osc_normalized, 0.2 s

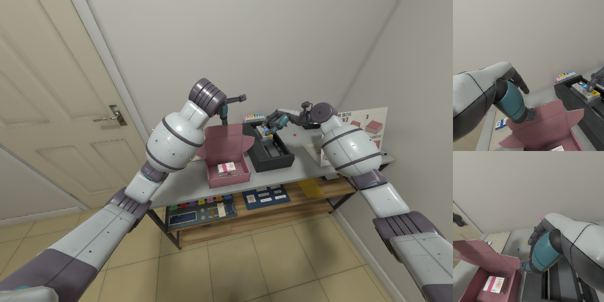R 776 -204 238, -10 73 -68, 99 12 -2, 28, tips 22 25 153, 22 91 154, 8 54 93. L 737 11 330, 30 -19 -94, -95 -20 -26, 28, tips 21 -24 153, 22 -91 155, 9 -54 93. Base. Head 0 45. Camera 149 0 699, 71 0 -70, 0 -100 0

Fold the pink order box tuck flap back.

[0.000, 0.000, 0.000, 0.000, 0.000, 0.000, 0.54, 0.000, 0.000, 0.000, 0.000, 0.000, 0.000, 0.000, 0.000, 0.000, 0.000, 0.000, 0.000, 0.000, 0.000, 0.000, 0.52, 0.000, 0.000, 0.000, 0.000, 0.000, 0.000, 0.000, 0.000, 0.000, 0.000, 0.000, 0.000, 0.000, 0.000]
